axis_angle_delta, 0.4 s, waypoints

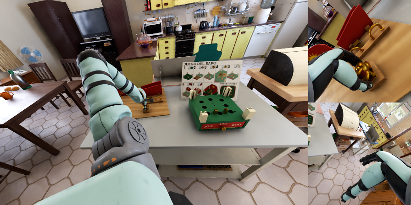R 445 -119 534, 0 0 -100, 100 0 0, 81, tips 13 -10 103, 18 89 104, 3 90 105. L 246 671 57, 0 1 -100, -41 -91 -1, 47, tips 13 -8 104, 18 -69 105, 3 -66 106. Base. Head 64 36. Camera 99 82 575, 27 72 -63, 89 -44 -12

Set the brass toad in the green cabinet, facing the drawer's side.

right position: -0.1 -0.1 0.0; rotation: 0.67 -0.74 -0.01 0.1
left position: 2.3 -1.8 5.5; rotation: -0.82 -0.17 0.55 0.6; gripper: 3.0; thumb: 0.0 -1.2 -0.1; index: -0.1 1.0 -0.1; middle: 0.0 0.7 -0.1
base: 0.0 0.0 0.0
head: -0.1 0.0
